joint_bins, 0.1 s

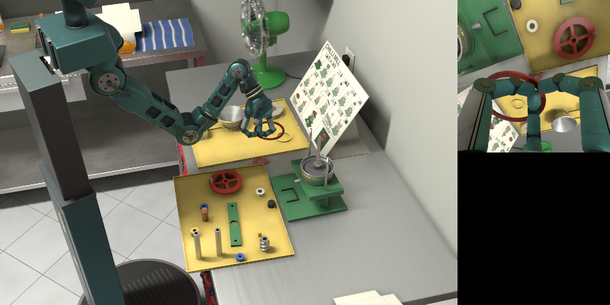R joints 15 34 109 -34 -111 -149, 500 -175 211, 1 -1 -100, -38 93 -1, 4, tips 0 -7 136, 14 8 137, -7 4 136. Torso joints 734. Base. Camera -313 -1377 1356, 38 66 -64, 85 -53 -4

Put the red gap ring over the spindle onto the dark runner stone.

135 138 118 132 130 124 0 128 128 128 128 128 128 128 128 128 128 128 128 128
